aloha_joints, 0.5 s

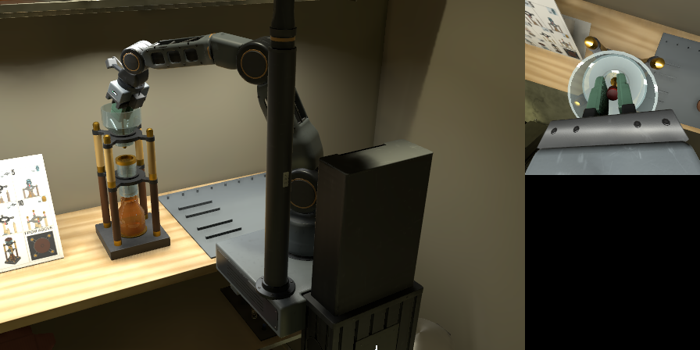R joints -35 17 84 -7 51 15, 522 305 396, 44 19 -88, 40 -92 0, 17. Torso joints 588. Base. Camera -929 735 880, 78 -47 -41, -51 -86 2
[-0.617, 0.303, 1.460, -0.125, 0.895, 0.259, 0.18, 0.588, 0.000, 0.000, 0.000]

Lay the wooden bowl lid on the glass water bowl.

[-0.617, 0.302, 1.449, -0.123, 0.907, 0.257, 0.34, 0.589, 0.000, 0.000, 0.000]
